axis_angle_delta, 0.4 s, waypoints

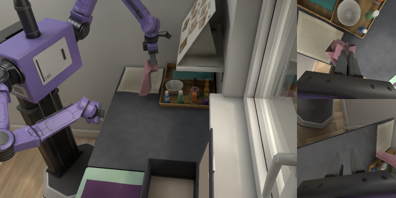R 334 -4 880, -20 54 -82, -29 76 58, 22. L 432 362 999, 1 -1 -100, 59 -81 1, 8. Base. Camera 1075 -710 1829, -41 63 -66, 87 49 -7

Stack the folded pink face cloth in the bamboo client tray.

right position: 0.0 0.0 0.0; rotation: -0.95 -0.30 0.01 0.1
left position: -6.3 16.5 -0.6; rotation: 0.08 -0.02 1.00 4.6; gripper: 0.7
base: 0.0 0.0 0.0
